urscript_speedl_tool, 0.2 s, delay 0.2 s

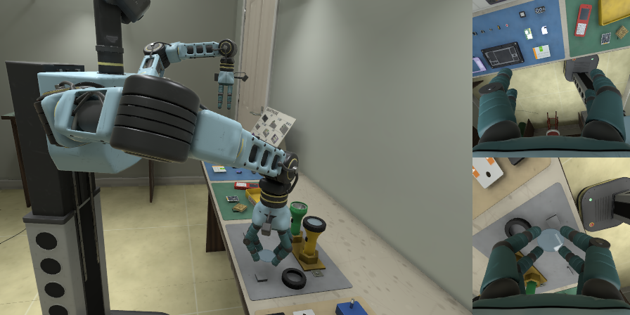R 101 404 534, 0 100 0, -97 0 26, 27, tips 19 -22 130, 19 21 131, -19 20 131, -19 -21 131. L -39 143 1166, 0 100 0, 2 0 -100, 112, tips 19 66 131, 19 -66 131, -19 -66 131, -19 66 131. Base. Camera 467, 2 31 95, 100 -7 0

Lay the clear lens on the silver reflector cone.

speedl(in_tool([-0.204, -0.078, -0.096, -0.01, -0.03, -0.09]), a=5) # right
rq_move(203) # right
set_thumb([0.000, 0.000, 0.000]) # right
set_index([0.000, 0.000, 0.000]) # right
set_middle([0.000, 0.000, 0.000]) # right
set_ring([0.000, 0.000, 0.000]) # right
speedl(in_tool([0.002, -0.001, 0.001, 0.00, 0.00, 0.00]), a=5) # left
rq_move(0) # left
set_thumb([0.000, 0.000, 0.000]) # left
set_index([0.000, 0.000, 0.000]) # left
set_middle([0.000, 0.000, 0.000]) # left
set_ring([0.000, 0.000, 0.000]) # left
set_base([0.000, 0.000, 0.00])
